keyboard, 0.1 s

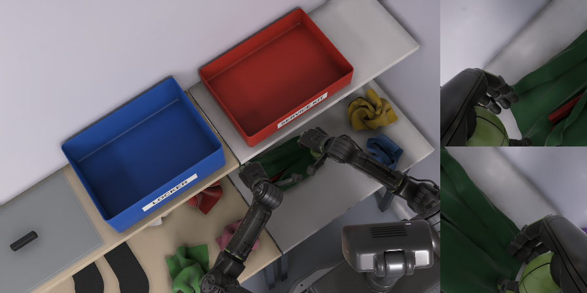R 108 1909 734, -1 100 2, -65 -2 76, 32, tips 15 23 124, 21 70 125, 4 71 126, -13 71 122, -27 73 109. L -61 1882 632, -3 100 5, 42 6 -91, 50, tips 15 -15 125, 21 -80 125, 4 -80 125, -12 -78 122, -28 -83 110. Base. Camera 1932, -9 92 37, 100 10 0

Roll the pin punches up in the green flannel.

R> r1 z3 L> s3 z14 ring 0 -2 0
